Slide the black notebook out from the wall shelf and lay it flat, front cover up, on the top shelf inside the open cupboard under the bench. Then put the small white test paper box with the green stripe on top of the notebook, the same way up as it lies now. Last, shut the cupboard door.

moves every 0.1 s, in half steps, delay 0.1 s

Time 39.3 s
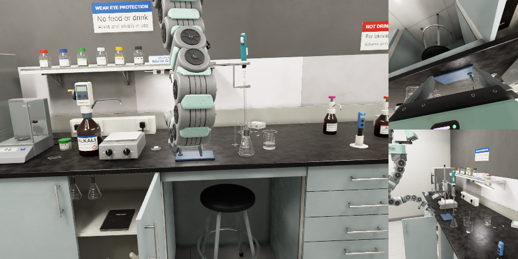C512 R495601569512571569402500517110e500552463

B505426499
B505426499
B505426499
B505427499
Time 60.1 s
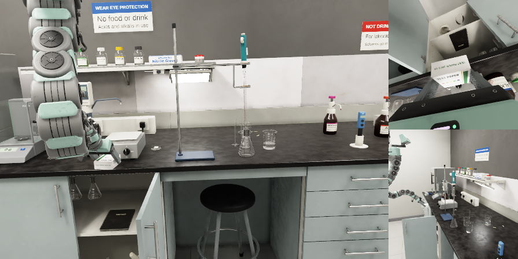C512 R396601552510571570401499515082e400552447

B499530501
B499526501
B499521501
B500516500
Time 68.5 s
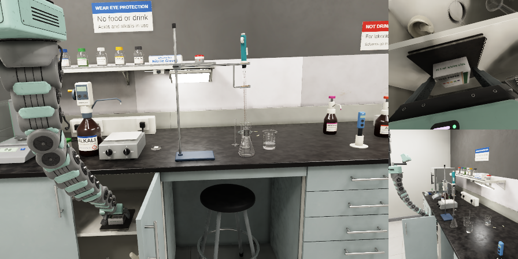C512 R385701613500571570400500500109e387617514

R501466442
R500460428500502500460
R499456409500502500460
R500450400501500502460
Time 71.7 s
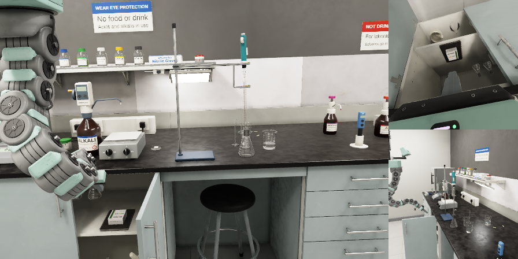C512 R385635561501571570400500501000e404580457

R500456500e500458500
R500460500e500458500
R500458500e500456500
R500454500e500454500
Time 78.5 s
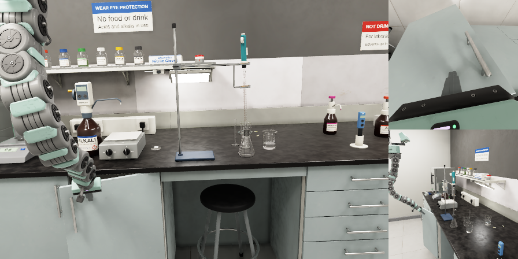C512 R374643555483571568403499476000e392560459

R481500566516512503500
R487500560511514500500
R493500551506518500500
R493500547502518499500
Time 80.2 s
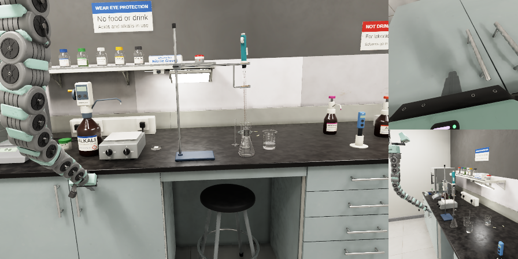C512 R369643579500564577400500501000e367562477

R499488462500500500540
R501482451500500500540
R502478434500500500540
R500476428500500500540
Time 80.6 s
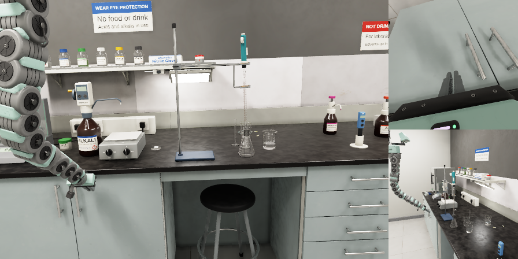C512 R370640570500564576400500501016e364561465

R498476424502500499540
R499476426502500499540
R501476432502500499540
R501478442502500499540
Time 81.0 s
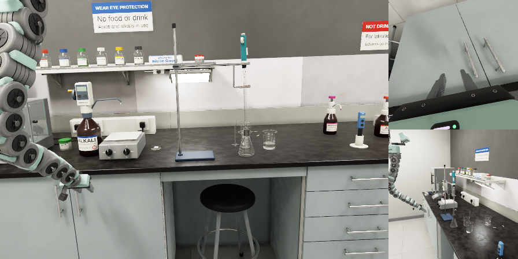C512 R369635554500565576400500501052e363557449

R500484458502500499540
R501490472502500499540
R500496489500500500535
hold
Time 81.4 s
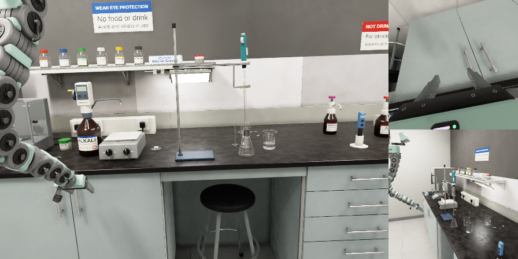C512 R369632546501564577400500500088e363555442

hold
hold
hold
hold
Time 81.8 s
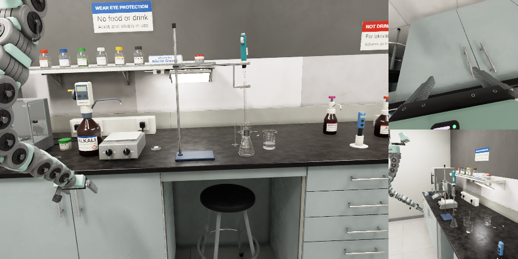C512 R369632546501564577400500501110e363555443

hold
hold
hold
hold
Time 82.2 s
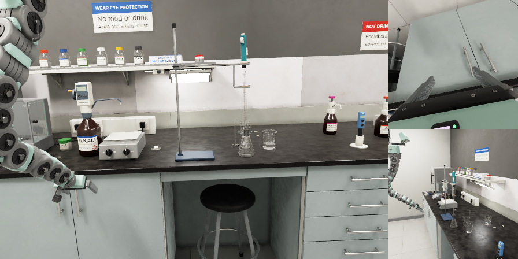C512 R369632546501564577400500501110e363555443

hold
hold
hold
hold
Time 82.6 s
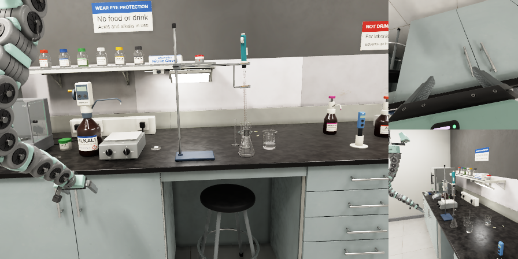C512 R369632546501564577400500501110e363555443

done
